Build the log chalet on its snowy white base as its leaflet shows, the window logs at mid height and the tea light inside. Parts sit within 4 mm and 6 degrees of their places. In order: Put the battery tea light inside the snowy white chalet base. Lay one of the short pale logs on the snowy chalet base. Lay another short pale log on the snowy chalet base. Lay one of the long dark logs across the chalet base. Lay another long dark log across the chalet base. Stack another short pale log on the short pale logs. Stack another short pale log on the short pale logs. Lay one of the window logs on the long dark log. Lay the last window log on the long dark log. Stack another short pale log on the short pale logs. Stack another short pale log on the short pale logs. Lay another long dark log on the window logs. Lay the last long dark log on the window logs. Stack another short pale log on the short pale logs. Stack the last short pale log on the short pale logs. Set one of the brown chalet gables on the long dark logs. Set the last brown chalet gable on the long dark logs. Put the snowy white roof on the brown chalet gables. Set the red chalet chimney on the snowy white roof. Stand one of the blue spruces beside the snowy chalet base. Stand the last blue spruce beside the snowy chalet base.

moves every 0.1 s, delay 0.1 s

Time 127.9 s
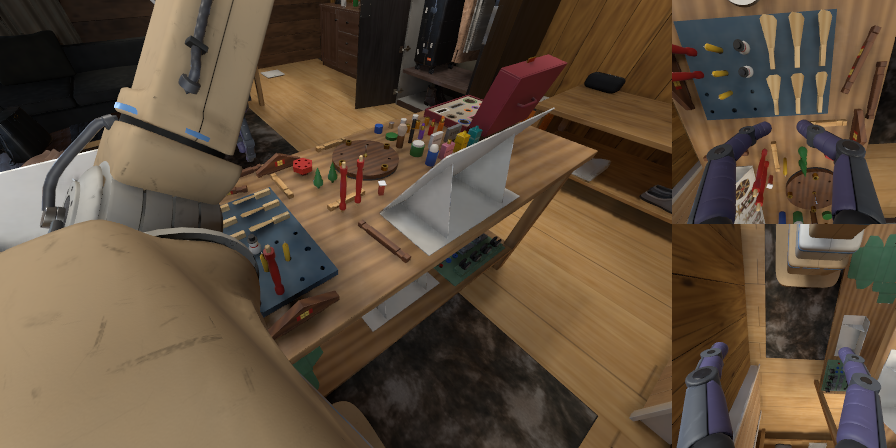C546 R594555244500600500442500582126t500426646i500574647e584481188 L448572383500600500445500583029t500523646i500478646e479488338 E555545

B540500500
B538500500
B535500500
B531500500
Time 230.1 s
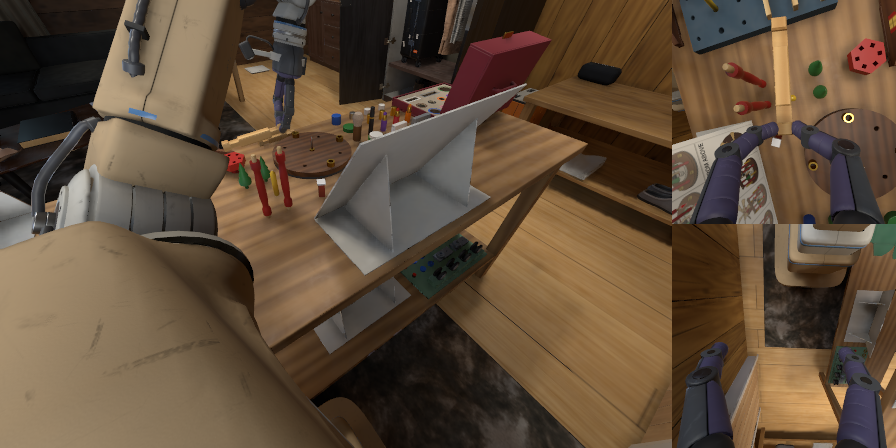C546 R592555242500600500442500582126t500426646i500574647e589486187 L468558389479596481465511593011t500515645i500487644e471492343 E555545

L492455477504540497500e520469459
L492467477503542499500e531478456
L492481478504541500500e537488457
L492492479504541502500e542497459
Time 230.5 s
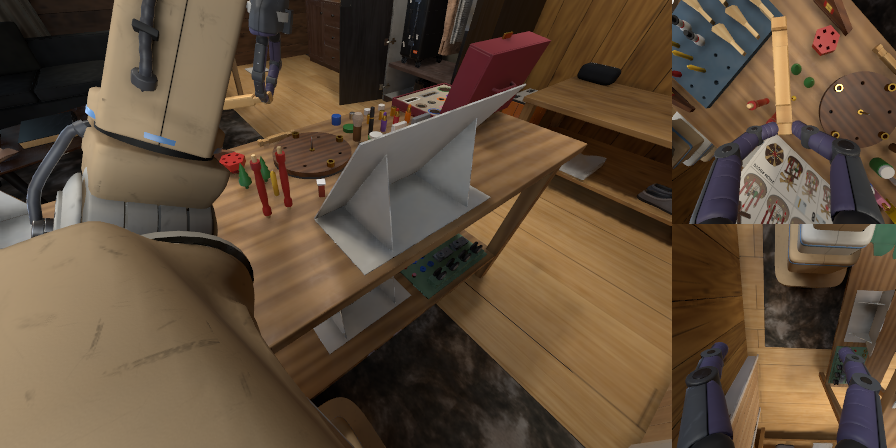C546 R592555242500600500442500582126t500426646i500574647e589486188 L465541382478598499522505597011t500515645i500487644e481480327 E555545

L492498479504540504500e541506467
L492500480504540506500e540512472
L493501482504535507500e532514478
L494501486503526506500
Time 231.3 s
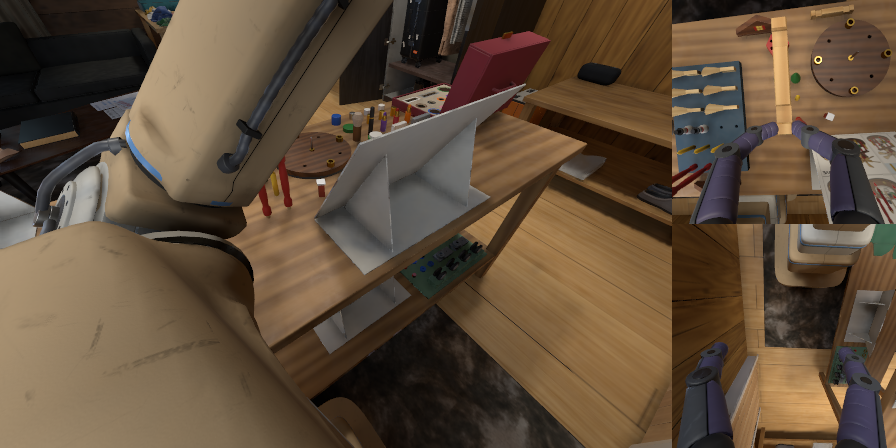C546 R591555242500600500442500582126t500426646i500574647e588486188 L460539372478594526584505554011t500515645i500487644e505485308 E555545

hold
hold
B497500500
B491499500
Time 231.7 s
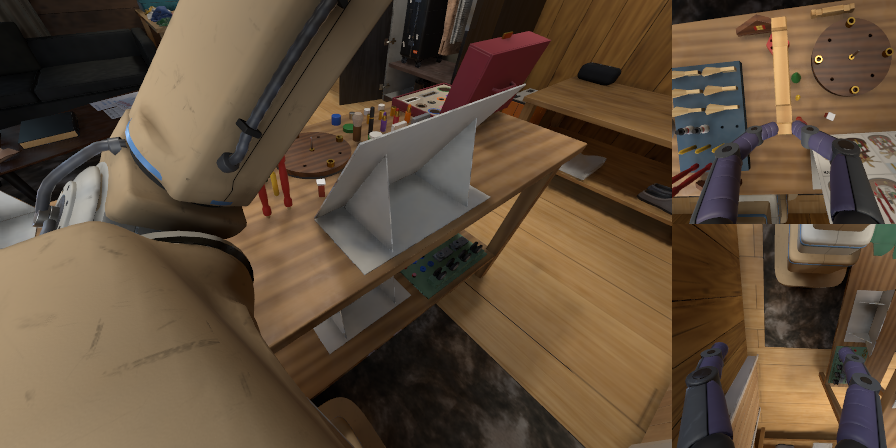C546 R591555242500600500442500582126t500426646i500574647e588486188 L460539372477594525584506554011t500515645i500487644e505485308 E555545

B483499500
B475498500
B468498500
B462497500
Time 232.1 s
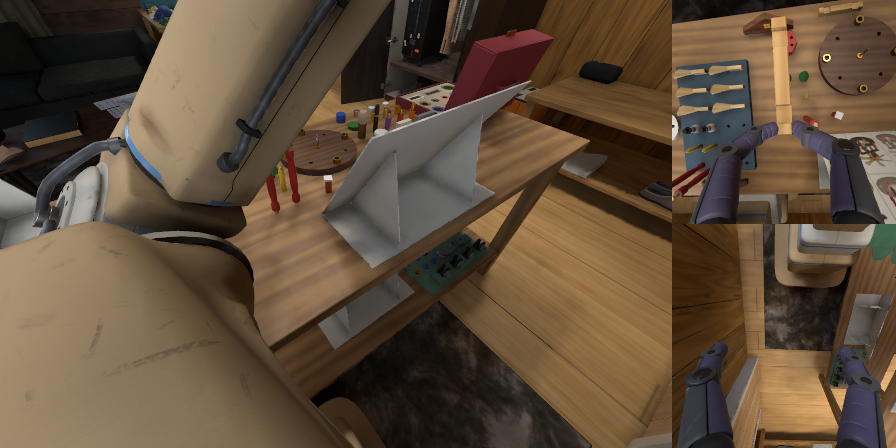C546 R591555242500600500442500582126t500426646i500574647e589485188 L460539372477594525584506554011t500515645i500487644e506485308 E555545

B455497500
B449497500
B444496500
B439495501
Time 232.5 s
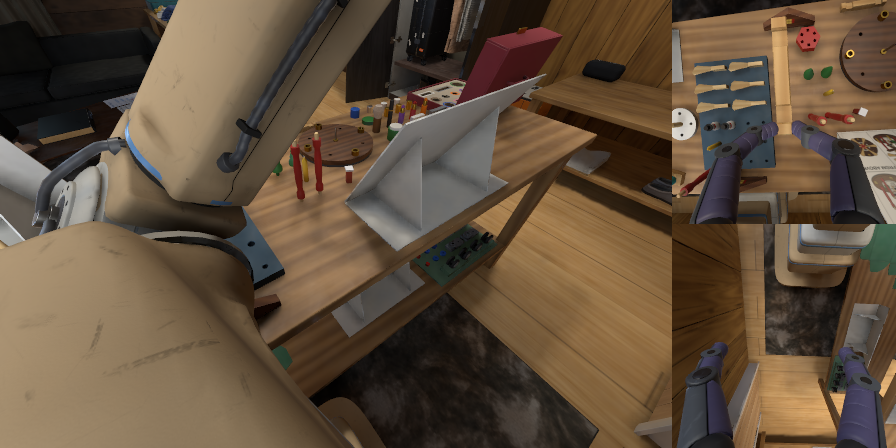C546 R591555242500600500442500582126t500426646i500574647e590485189 L460539372477594525584506554011t500515645i500487644e507485309 E555545

B434495501
B431496500
B428495500
B427495500
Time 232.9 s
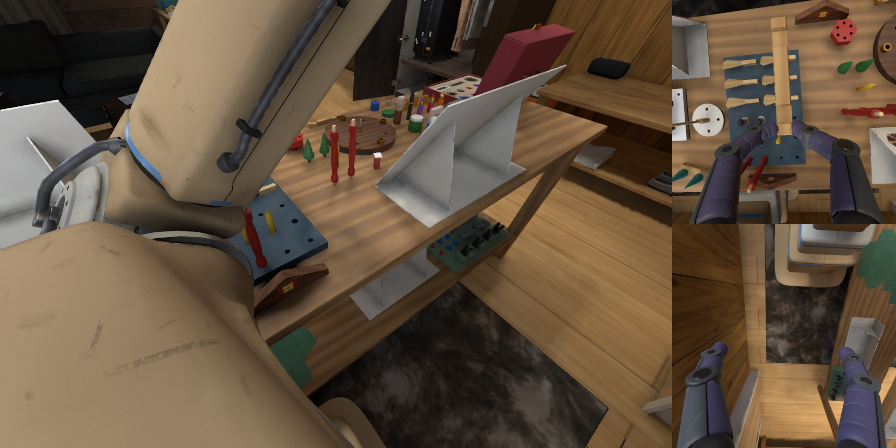C546 R591555242500600500442500582126t500426646i500574647e591486190 L460539372477594525584506554011t500515645i500487644e508485310 E555545

B424495500
B424495500
B423494501
B423494501
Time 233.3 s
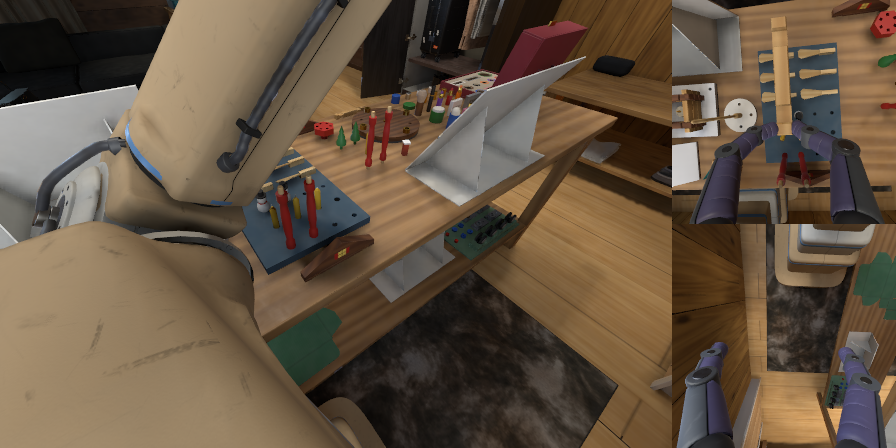C546 R591555242500600500442500582126t500426646i500574647e591486190 L460539372477594525584506554011t500515645i500487644e508485310 E555545

B426495500
B426495500
B430495500
B432495500
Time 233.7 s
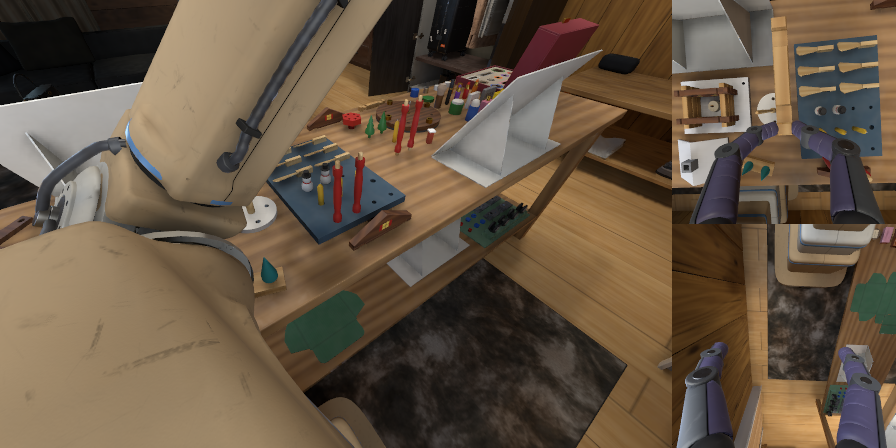C546 R592555242500600500442500582126t500426646i500574647e591486190 L460539372477594525584506554011t500515645i500487644e508485310 E555545

B437496500
B441496500
B447497500
B452497501
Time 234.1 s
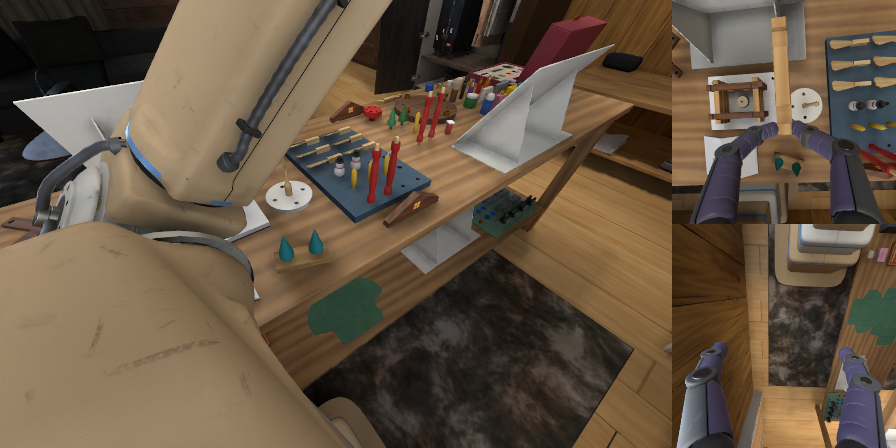C546 R592555242500600500442500582126t500426646i500574647e591486190 L460539372477594525584506554011t500515645i500487644e508485310 E555545

B459497501
B466497500
B473498500
B480499500
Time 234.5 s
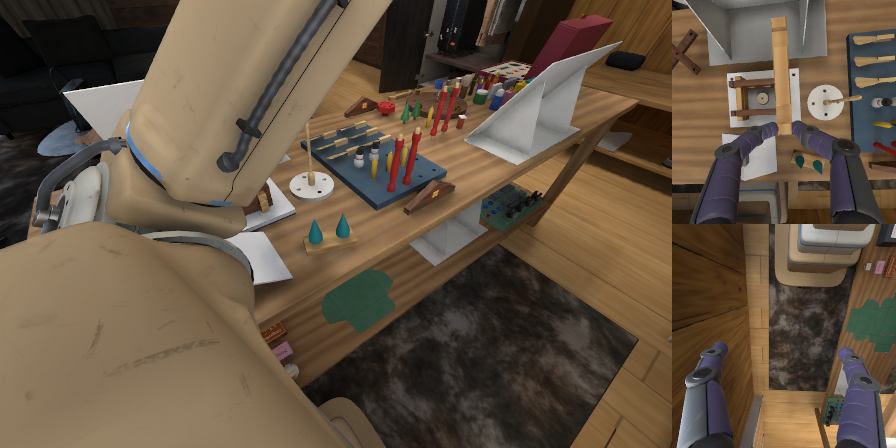C546 R592555243500600500442500582126t500426646i500574647e590486190 L461539372477594525584506554011t500515645i500487644e507485309 E555545

B487499500
hold
hold
hold
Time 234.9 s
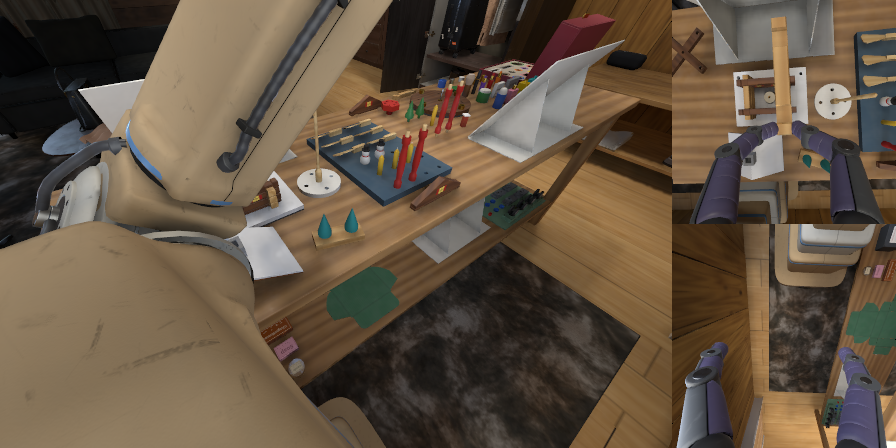C546 R592555243500600500442500582126t500426646i500574647e589486189 L461539372477594525584506554011t500515645i500487644e505485308 E555545

hold
hold
hold
hold
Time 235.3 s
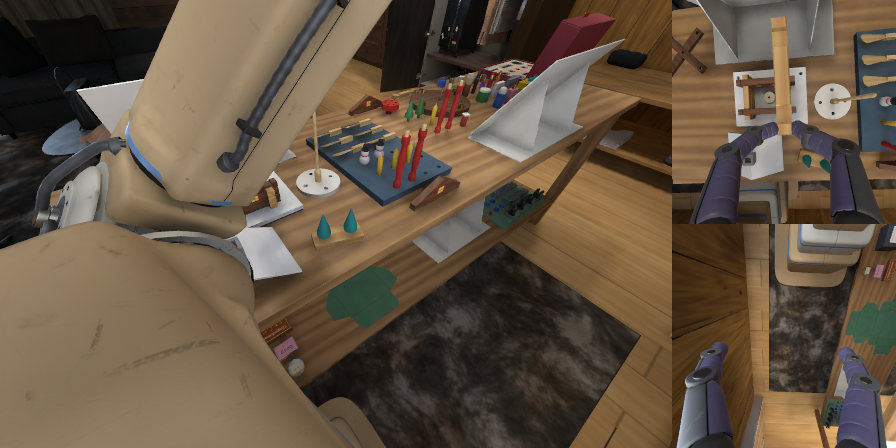C546 R591555242500600500442500582126t500426646i500574647e588486188 L460539372477594525584506554011t500515645i500487644e505485308 E555545

hold
L499510499
L498521498
L498537498
L499549499
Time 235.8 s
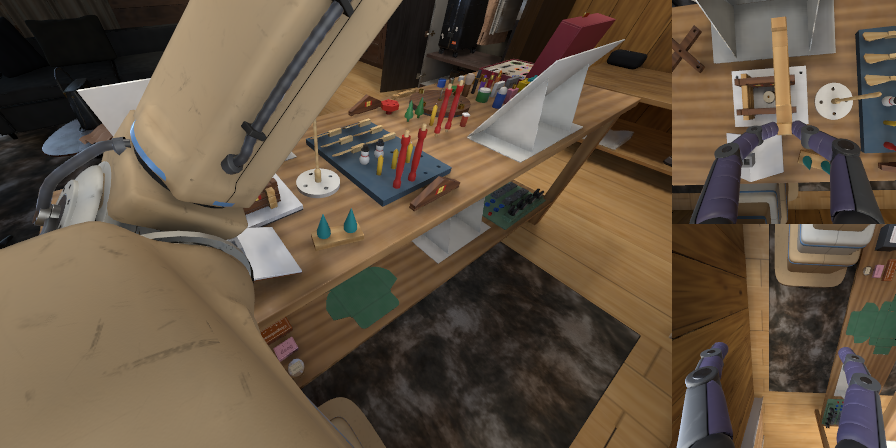C546 R591555242500600500442500582126t500426646i500574647e588486188 L460542372477594525584506554011t500515645i500487644e507487309 E555545

L499560499
L499562499
L498557498e512528515
L498548498e509523512
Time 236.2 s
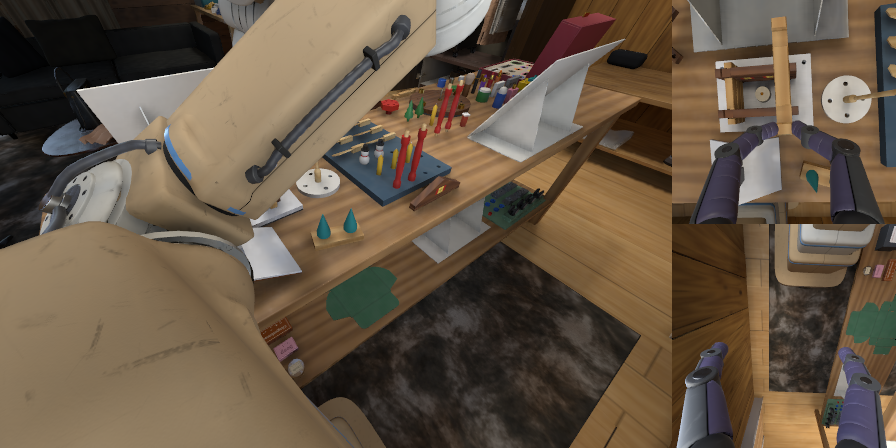C546 R591555242500600500442500582126t500426646i500574647e588486188 L460566372477594525584506554011t500515645i500487644e514499316 E555545

L499533498500501500500
L499520498
L499509499
hold
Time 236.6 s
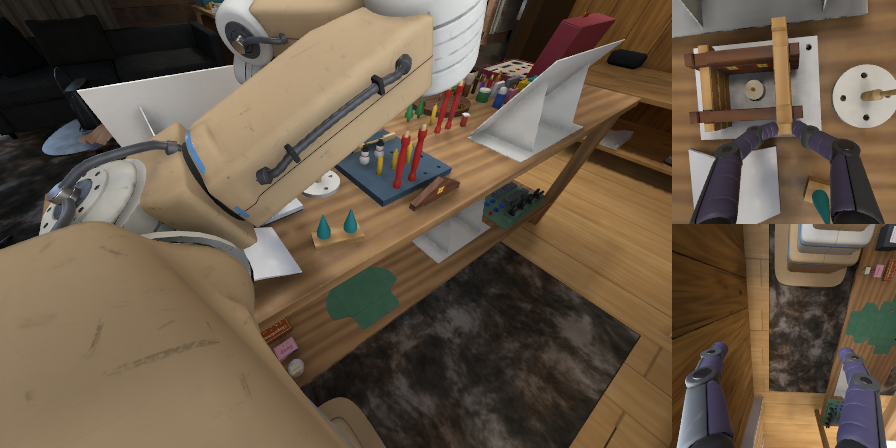C546 R591555242500600500442500582126t500426646i500574647e588486188 L459581372477594524584506554011t500515645i500487644e516507320 E555545

L500500499
hold
hold
hold
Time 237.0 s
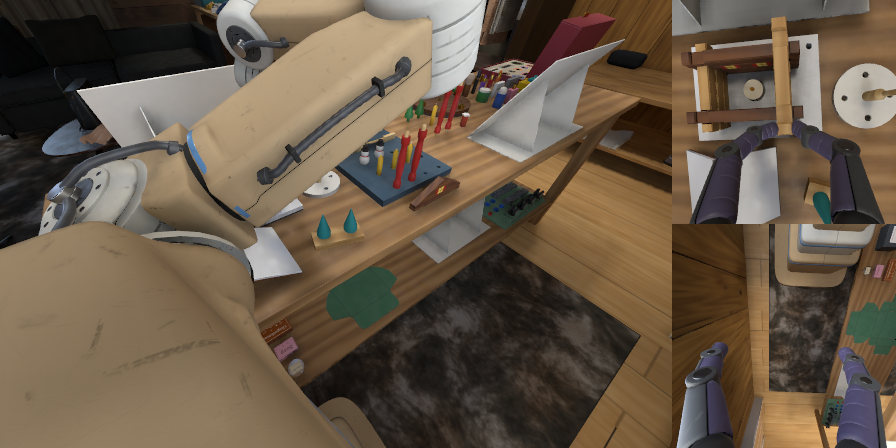C546 R591555242500600500442500582126t500426646i500574647e588486188 L459581372477594525584506554011t500515645i500487644e516508320 E555545

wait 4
L499503500501500501500
L499505500
L499506500
L499506499
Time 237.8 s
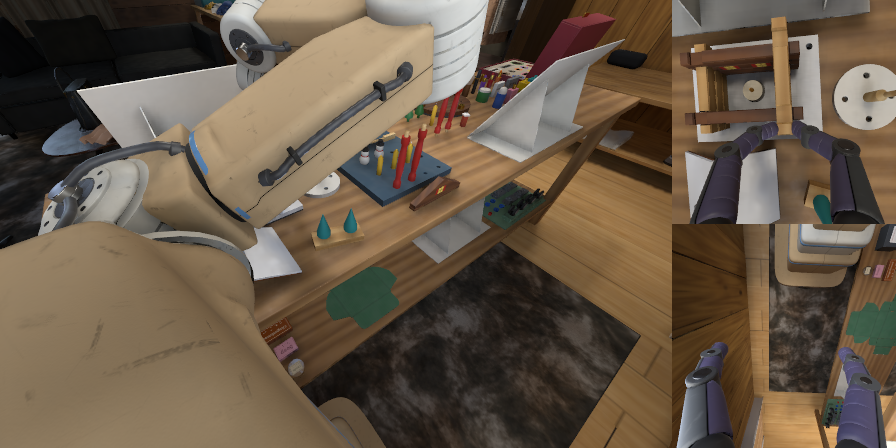C546 R591555242500600500442500582126t500426646i500574647e588486188 L459582372476594525584507554011t500515645i500487644e517509320 E555545

L499506499
L500506499
L500505499
L500505499
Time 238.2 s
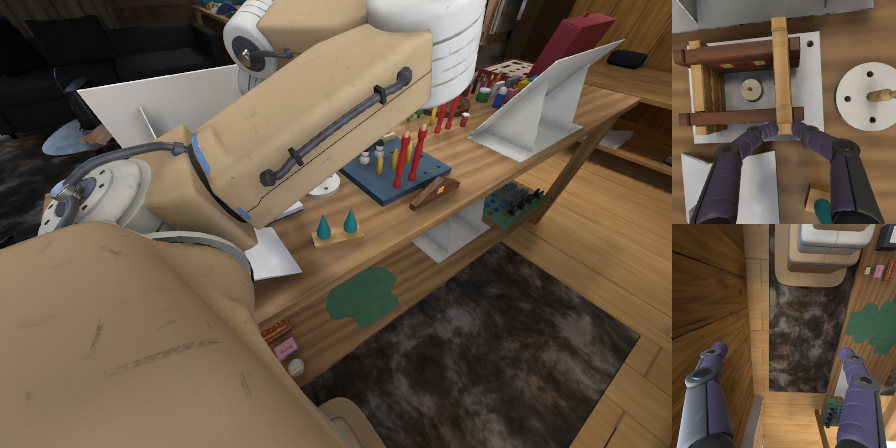C546 R591555242500600500442500582126t500426646i500574647e588486188 L459584372476594525584507554011t500515645i500487644e517510321 E555545

L499504499
hold
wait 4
L499501500
hold
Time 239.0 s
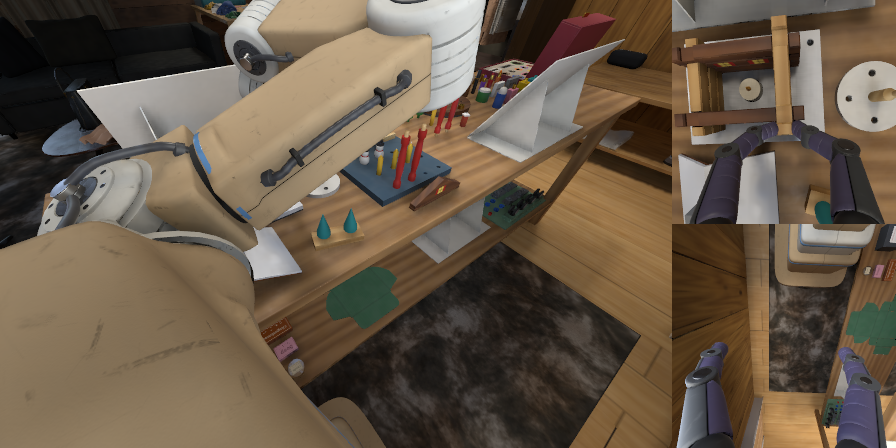C546 R591555242500600500442500582126t500426646i500574647e588486188 L459585372476594525584506554011t500515644i500487644e517511322 E555545

hold
L499501499
hold
Lt500487495i500519492
L499501499t500499500i500502500
Lt500502500i500498500
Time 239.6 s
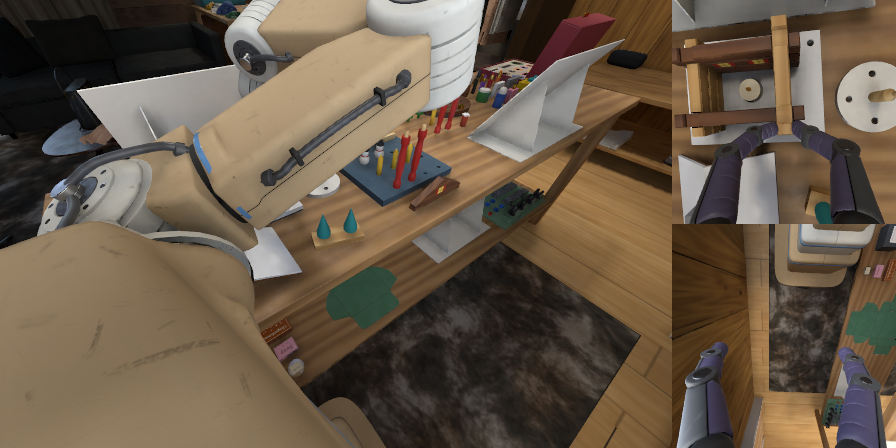C546 R591555242500600500442500582126t500426646i500574647e588486188 L459585372476594525584506554012t500516645i500487645e517511322 E555545

Lt500504500i500496500
Lt500504499i500496499
Li500497500
hold
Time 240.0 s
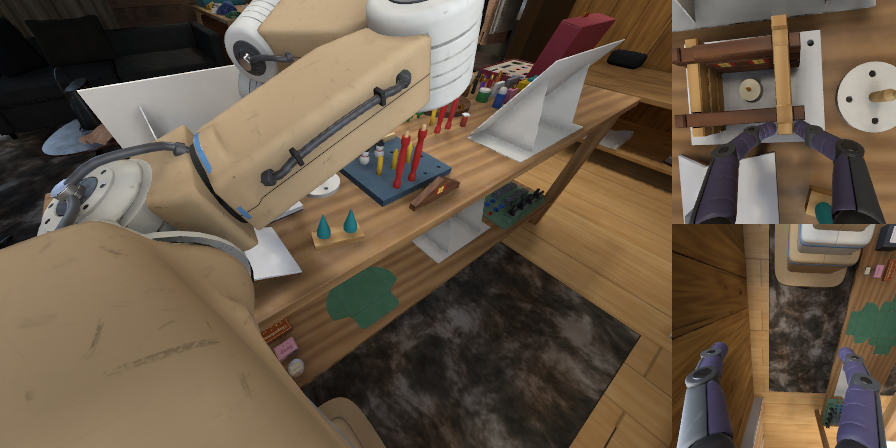C546 R591555242500600500442500582126t500426646i500574647e588486188 L459585372476594525584507554020t500520645i500483645e517511322 E555545

Lt500501501i500497501
L499499499t500502501i500496501
L499495499i500496501
L497488503t500502501i500497501
L492480511i500498501
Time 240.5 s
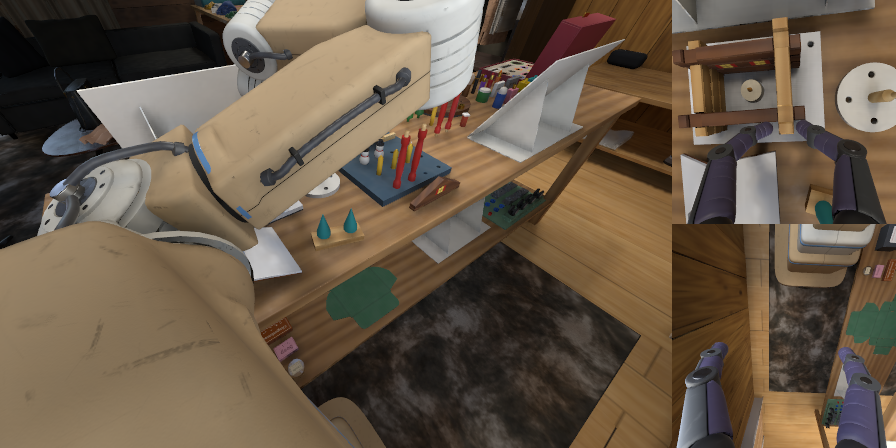C546 R591555242500600500442500582126t500426646i500574647e588486188 L459584372476594525584507554027t500523645i500479646e517510322 E555545

L484475520i500498501
L476473531
L471474538
L468473544
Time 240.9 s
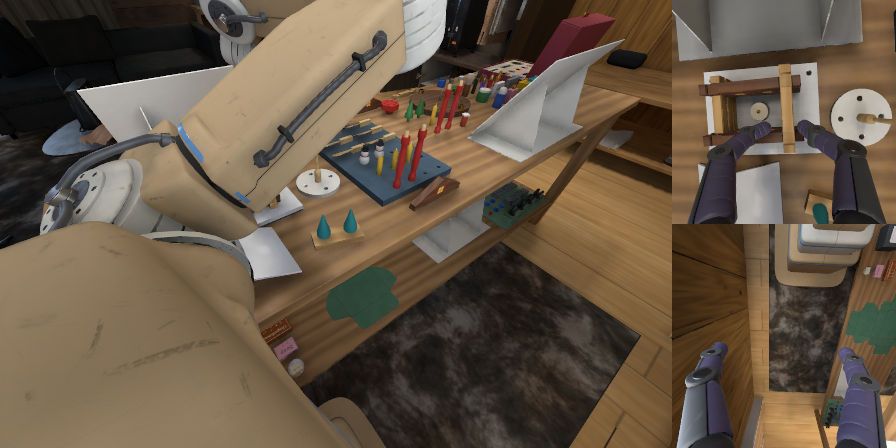C546 R591555242500600500442500582126t500426646i500574647e588486188 L452574382477594525584507554030t500524646i500477647e510504327 E555545

L468475543
L470477540e456483521
L475480533
L482485525
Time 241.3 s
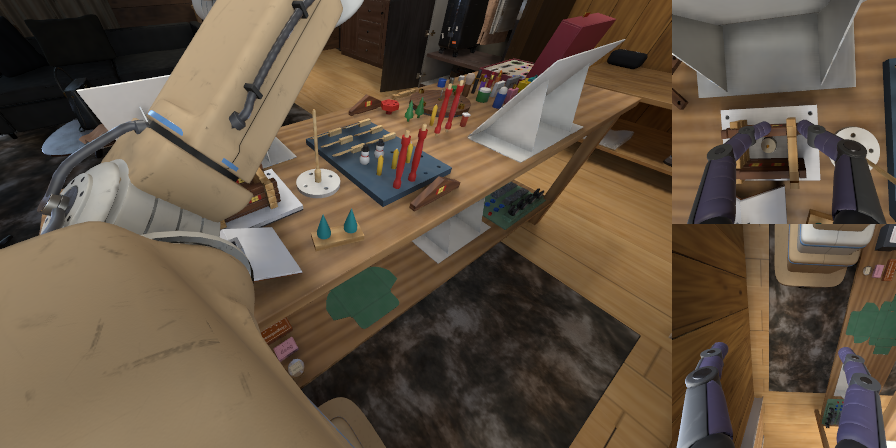C546 R591555242500600500442500582126t500426646i500574647e589486188 L439563400477594524584507554030t500524646i500477647e492497338 E555545

L489492514
L496497505
hold
hold
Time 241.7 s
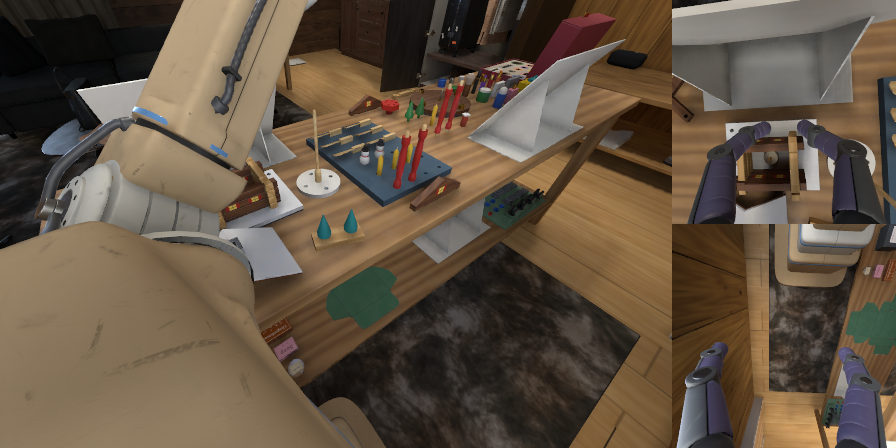C546 R592555242500600500442500582126t500426646i500574647e589486188 L435560405477594525584507554030t500524646i500477647e483495342 E555545

hold
hold
hold
L500500498
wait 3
B502500500
B505500500
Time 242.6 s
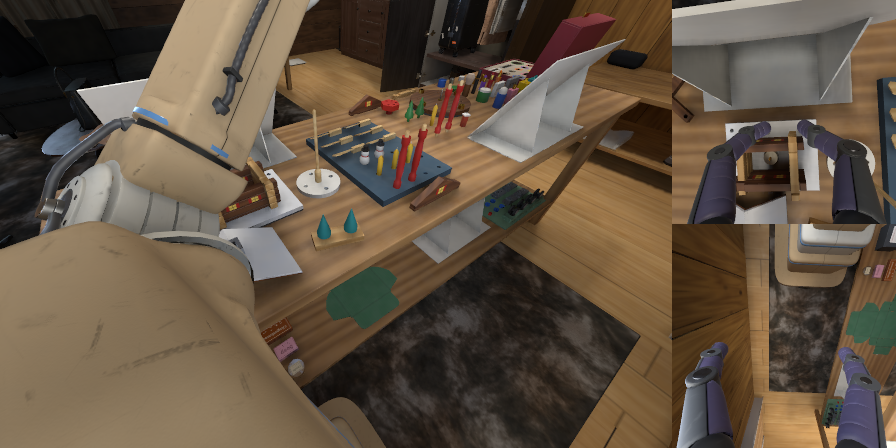C546 R592555242500600500442500582126t500426646i500574647e589486188 L435560405476594525584506554030t500524646i500477647e483495342 E555545

B508500500
B511501500
B514501500
B516501500
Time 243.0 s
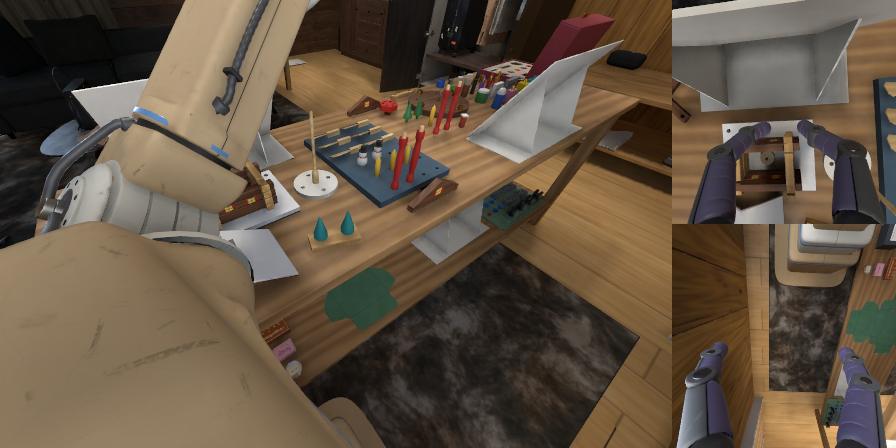C546 R592555242500600500442500582126t500426646i500574647e589486188 L436560405476594525584506554030t500524646i500477647e483495342 E555545

B519501500
B522501500
B524501499
B528501499
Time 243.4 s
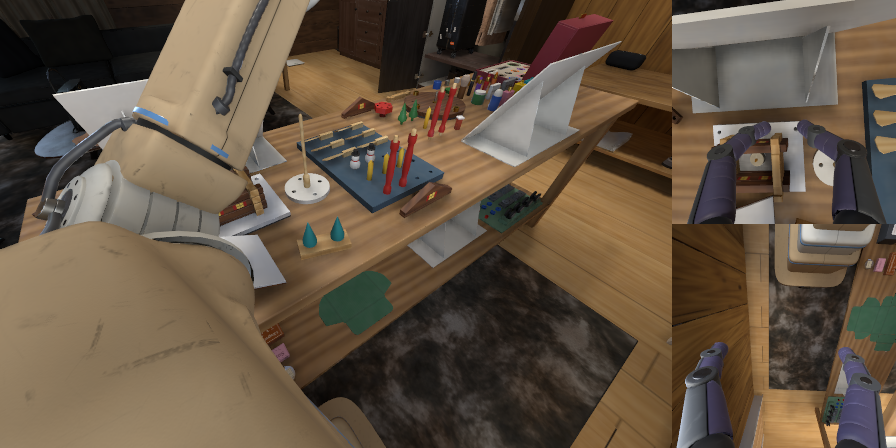C546 R592555242500600500442500582126t500426646i500574647e589486188 L436560405476594525584506554030t500524646i500477647e483495342 E555545

B530502500
B533502500
B534502500
B536502500
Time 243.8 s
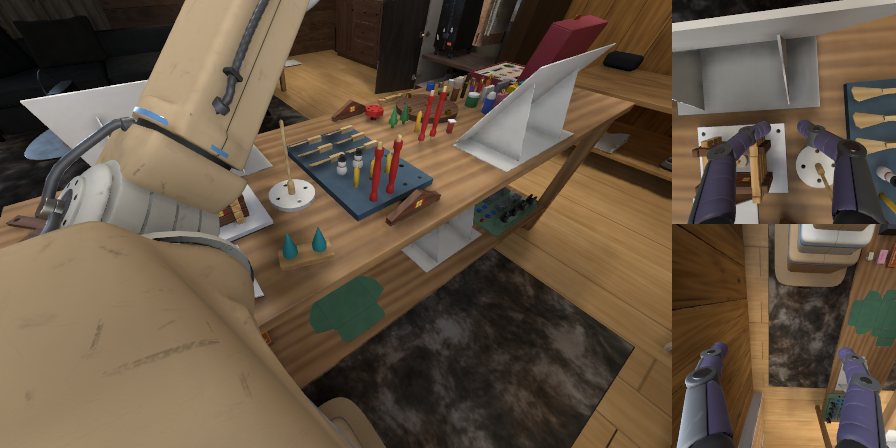C546 R592555242500600500442500582126t500426646i500574647e589486188 L436560405476594525584506554030t500524646i500477647e483495342 E555545

B539502499
B541502499
B543502500
B545502500
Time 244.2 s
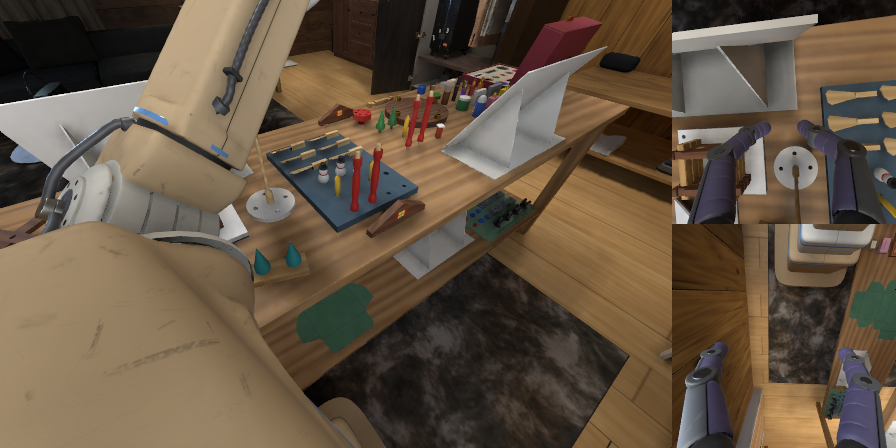C546 R592555242500600500442500582126t500426646i500574647e589486188 L436560405476594525584506554030t500524646i500477647e483495342 E555545

B545503499
B547503499
B549503500
B549502500
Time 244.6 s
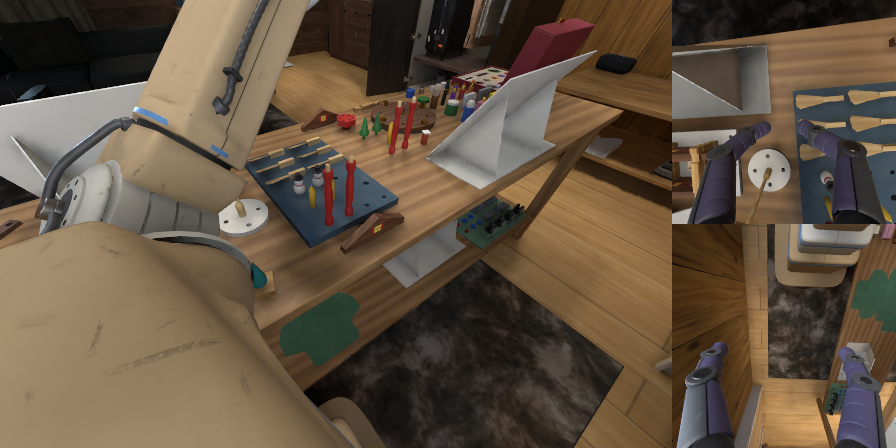C546 R592555242500600500442500582126t500426646i500574647e589486188 L435560405477594525584506554030t500524646i500477647e484495342 E555545

B551503500
B551503499
B552503499
B553502499
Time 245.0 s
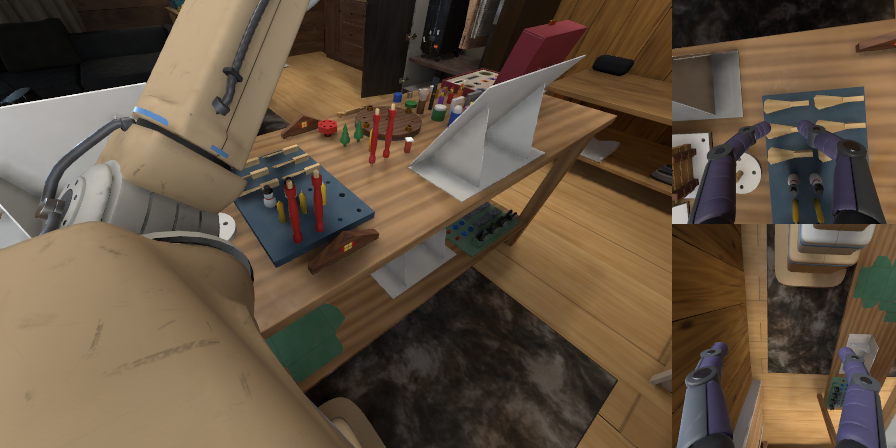C546 R592555242500600500442500582126t500426646i500574647e589486188 L435560405476594525584507554030t500524646i500477647e483495342 E555545

B554503500
B554503500
B554503500
B555503499
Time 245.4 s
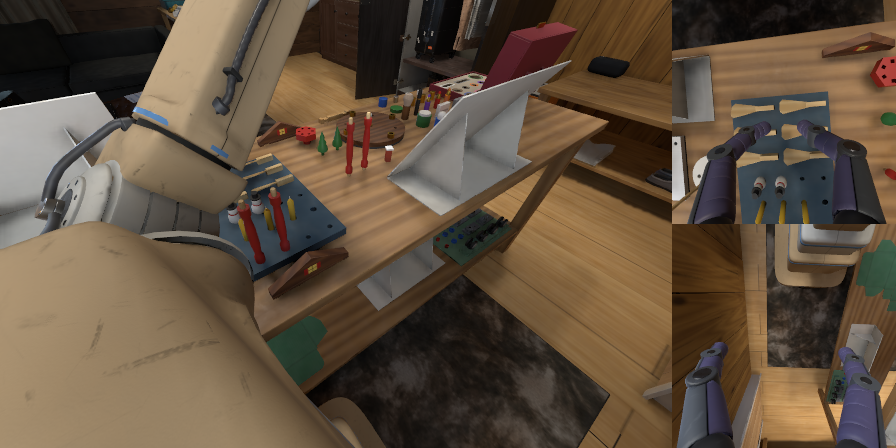C546 R592555242500600500442500582126t500426646i500574647e589486188 L435560405476594525584507554030t500524646i500477647e483495342 E555545

B553503499
B553503499
B551502500
B552502500
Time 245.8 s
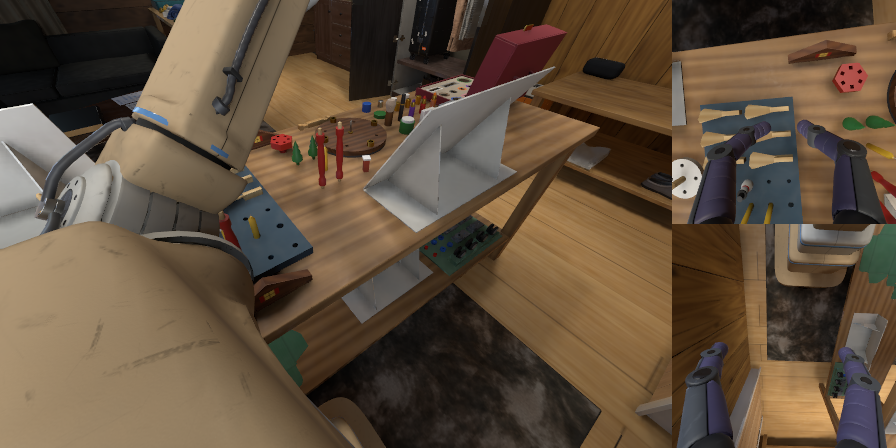C546 R592555242500600500442500582126t500426646i500574647e588486187 L435560405476594525584507554030t500524646i500477647e483495341 E555545

B550503500
B549503499
B549503499
B547502500
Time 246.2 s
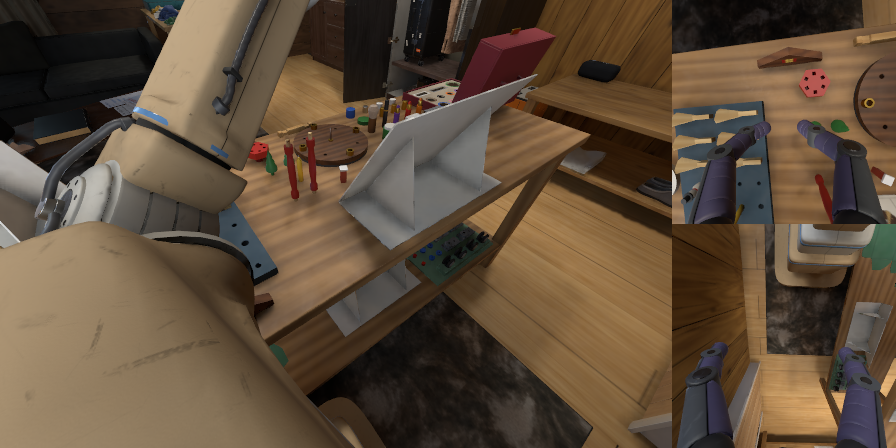C546 R591555242500600500442500582126t500426646i500574647e589486188 L435560405477594525584506554030t500524646i500477647e483495342 E555545

B545502500
B544502499
B543503499
B540503500
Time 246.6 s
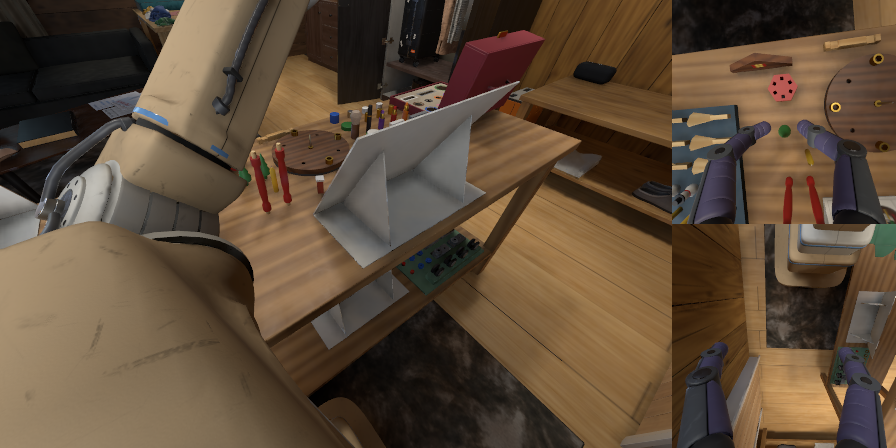C546 R591555242500600500442500582126t500426646i500574647e589486188 L435560405477594526584506554030t500524646i500477647e483495342 E555545

B538502500
B537502500
B534502500
B532502500
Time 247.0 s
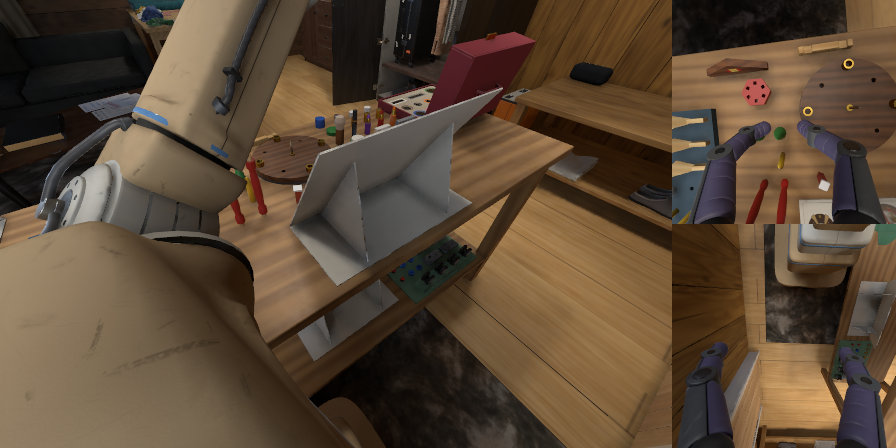C546 R591555242500600500442500582126t500426646i500574647e588486187 L435560405476594525584507554030t500524646i500477647e483495341 E555545

B529501499
B527501499
B525501500
B522501500
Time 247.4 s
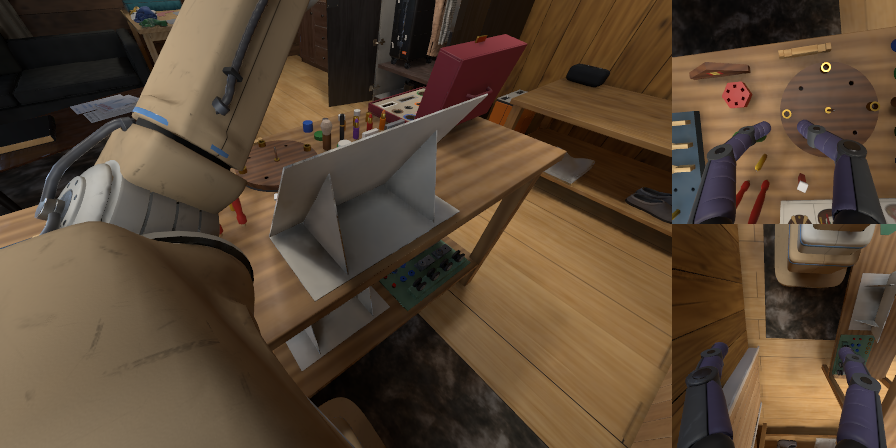C546 R591555242500600500442500582126t500426646i500574647e589486187 L435560405476594525584506554030t500524646i500477647e483495341 E555545

B519501500
B515501500
B513501500
B511501500
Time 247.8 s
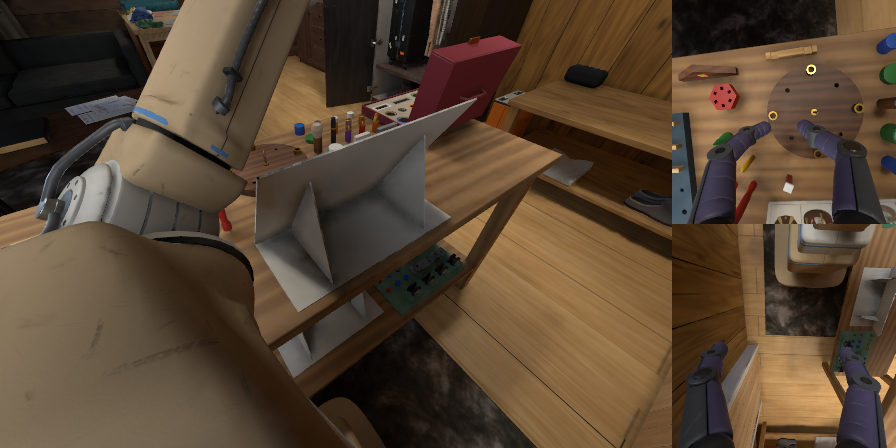C546 R591555242500600500442500582126t500426646i500574647e588486187 L435560405476594525584507554030t500524646i500477647e483495341 E555545

B508500500
B504500500
hold
hold
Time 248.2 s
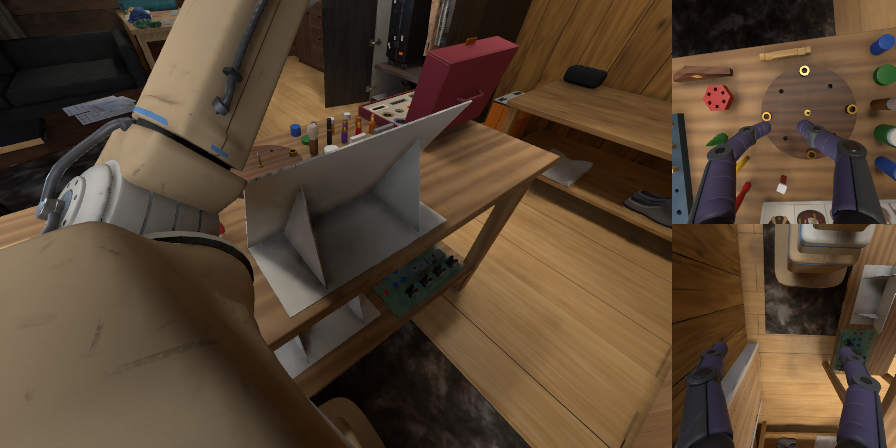C546 R591555242500600500442500582126t500426646i500574647e588486187 L435560405476594525584507554030t500524646i500477647e483495341 E555545

hold
hold
L495505503500506500500
L487511509500513499500
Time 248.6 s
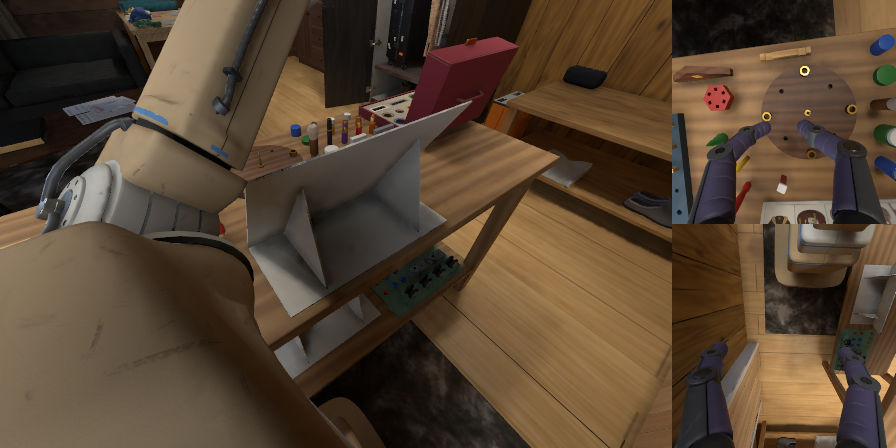C546 R592555242500600500442500582126t500426646i500574647e589486188 L435560405477594525584506554030t500524646i500477647e483495342 E555545

L478521519501523499500
L473528527502532499500
L469533532504538500500
L466536535506541500500
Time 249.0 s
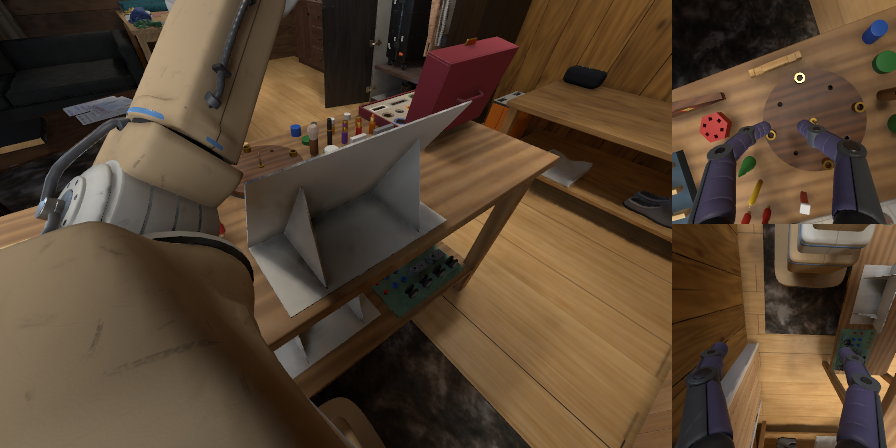C546 R591555242500600500442500582126t500426646i500574647e589486188 L428568413486594531596506527030t500524646i500477647e472499348 E555545

L467536536509541502500
L467536535511540503500
L471533530511535503500e421545496
L475531526511531503500e419557485
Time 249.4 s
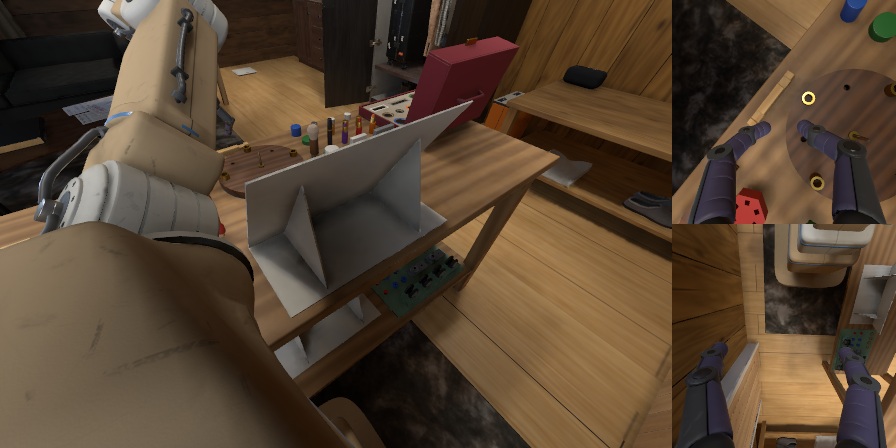C546 R592555242500600500442500582126t500426646i500574647e589486187 L415582428504591542596508472030t500524646i500477647e444513355 E555545

L481523520510522503500e442557485
L485515512507513502500e470544489
L492508505504506501500e490523494
hold
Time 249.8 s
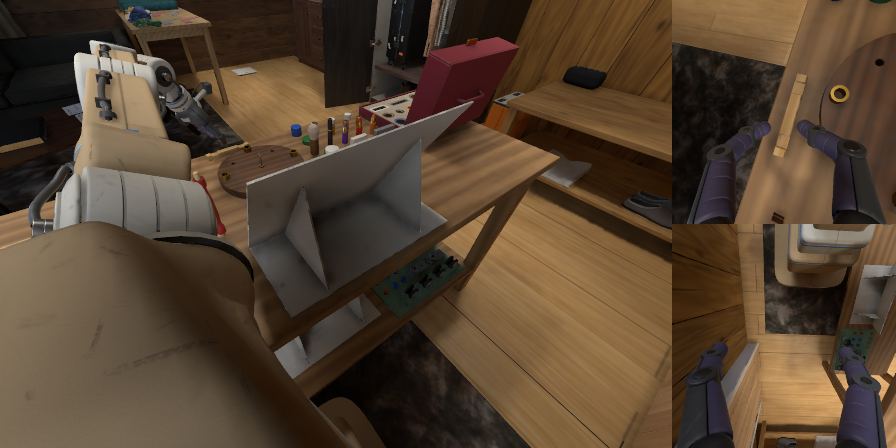C546 R592555242500600500442500582126t500426646i500574647e590486187 L408592436516586548581516443030t500524646i500477647e420534350 E555545

L499501499
hold
hold
hold
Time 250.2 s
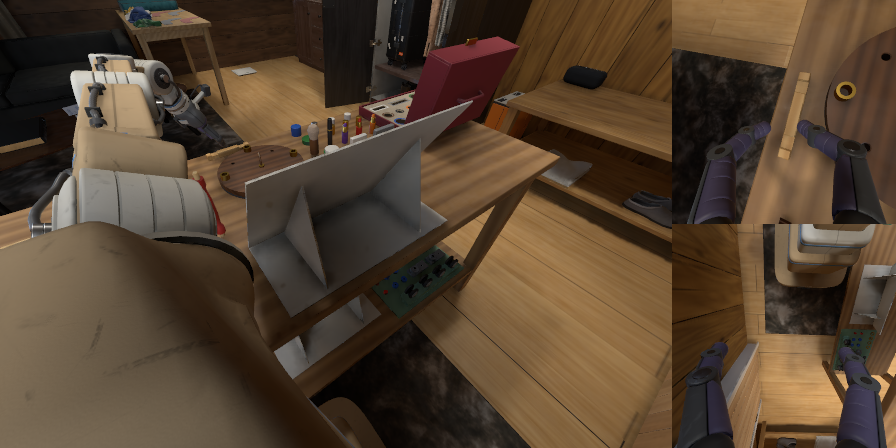C546 R592555242500600500442500582126t500426646i500574647e589486187 L407593437517586549580517442030t500524646i500477647e419536349 E555545

hold
hold
L502499498
hold
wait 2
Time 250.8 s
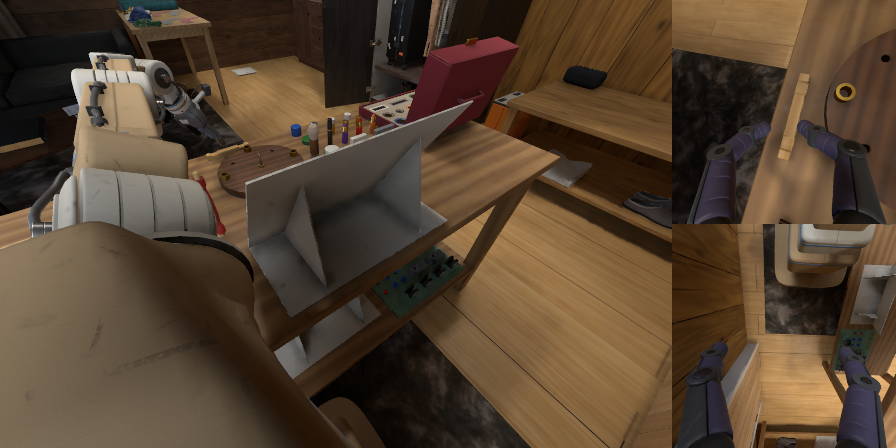C546 R592555242500600500442500582126t500426646i500574647e589486187 L407593437517585549580517442030t500524646i500477647e419536349 E555545

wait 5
L500506497501498500500
L501513496501496500500
L501520495500495499500
L502522495500496499500
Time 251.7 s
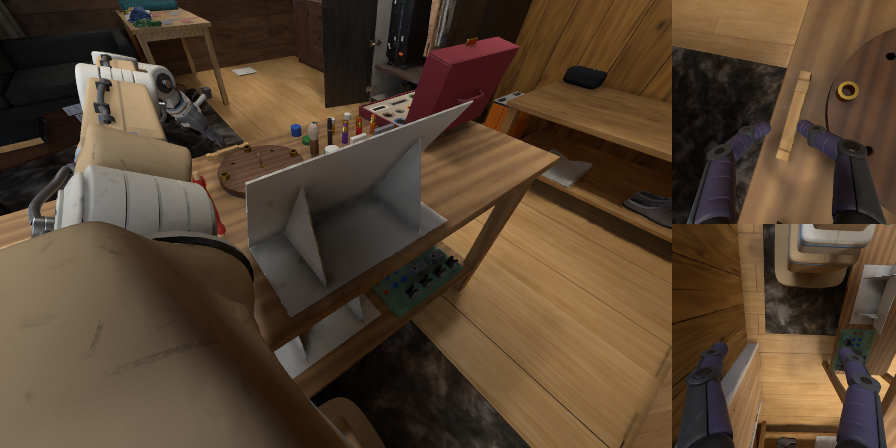C546 R592555242500600500442500582126t500426646i500574647e589486187 L407595437515585550581518445030t500524646i500477647e420535350 E555545

L501520496
L501513497
L500506498
Lt500501500
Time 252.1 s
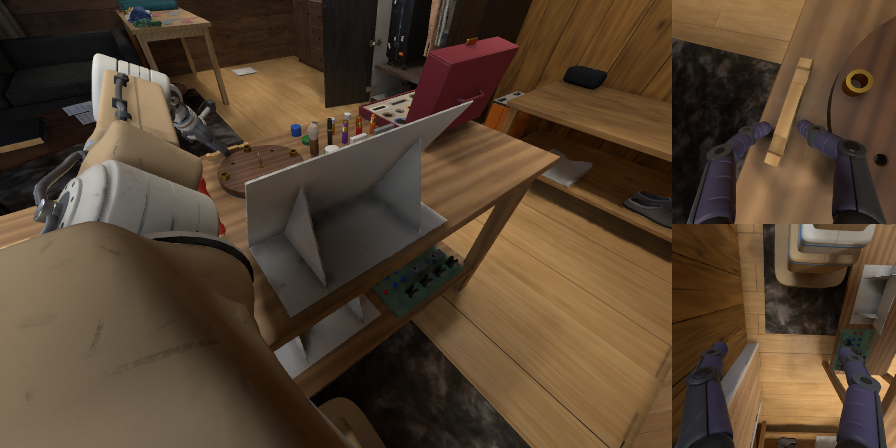C546 R592555242500600500442500582126t500426646i500574647e589486187 L407603436514585551584517448030t500523646i500477647e423534352 E555545

L499503498
R499501499
Lt500496501i500505500
Lt500491501
